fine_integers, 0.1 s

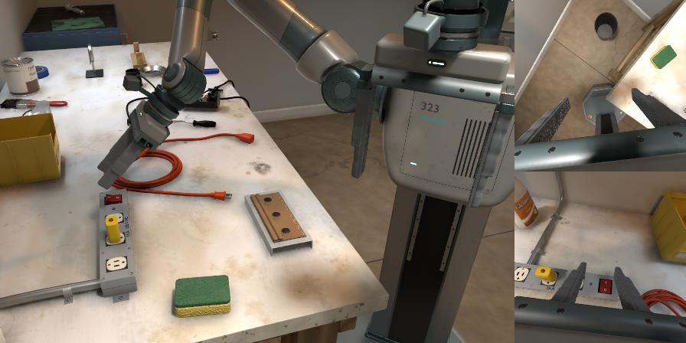R 456 -638 1021, 51 -49 -71, -70 -71 -1, 58. L 522 -23 1223, 0 0 -100, 0 -100 0, 128. Camera 1028 24 1510, -76 -40 -51, -47 88 1
45634,-63786,102082,24730,-10142,10192,5777,52234,-2344,122279,-31401,-4,43,12800

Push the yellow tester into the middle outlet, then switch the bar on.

44718,-65691,98965,24657,-10144,10136,5777,52251,-2336,122258,-31405,0,23,12800
